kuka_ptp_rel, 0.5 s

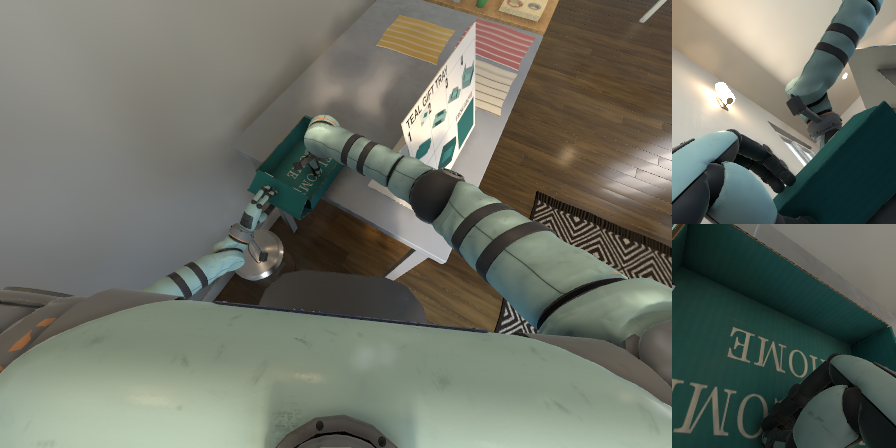R joints 65 -3 -60 45 60 -71 49, 505 116 811, -21 -12 -97, 83 50 -24, 0, tips 10 29 103, 17 35 103, 4 38 103. L joints -5 42 -38 92 21 57 -22, 386 218 843, 85 -42 -32, -29 14 -95, 31, tips 13 -17 104, 17 -58 104, 4 -62 104. Torso joints 296. Base. Head 6 63. Camera 90 8 1400, 39 4 -92, 10 -100 -1

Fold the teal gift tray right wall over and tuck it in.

R: PTP_REL {A1 0.03, A2 -0.04, A3 0.02, A4 -0.14, A5 0.03, A6 0.07, A7 -0.11}
L: PTP_REL {A1 0.23, A2 -0.39, A3 -0.16, A4 -0.93, A5 -1.16, A6 2.12, A7 -0.05}
L: GRIP(13.3)
L: SET_thumb({thumb_x -1.6, thumb_y 13.0, thumb_z 3.5})
L: SET_index({index_x 0.2, index_y -4.3, index_z 1.3})
